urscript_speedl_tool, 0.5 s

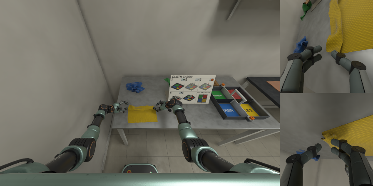R 156 755 490, -47 78 42, -48 17 -86, 22, tips 0 -20 145, 12 19 147, -12 19 147. L -130 755 495, 67 54 52, 0 70 -72, 21, tips 0 20 146, 12 -19 147, -12 -19 147. Base. Head 0 49. Camera 1610, 0 75 66, 100 0 0

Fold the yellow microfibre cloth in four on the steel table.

speedl(in_tool([-0.017, 0.011, -0.064, 0.00, 0.00, 0.00]), a=5) # right
rq_move(211) # right
set_thumb([0.000, 0.000, 0.000]) # right
set_index([0.000, 0.000, 0.000]) # right
set_middle([0.000, 0.000, 0.000]) # right
speedl(in_tool([0.033, -0.016, -0.055, 0.00, 0.00, 0.00]), a=5) # left
rq_move(211) # left
set_thumb([0.000, 0.000, 0.000]) # left
set_index([0.000, 0.000, 0.000]) # left
set_middle([0.000, 0.000, 0.000]) # left
set_base([0.000, 0.000, 0.000])
set_head([0.00, 0.00])
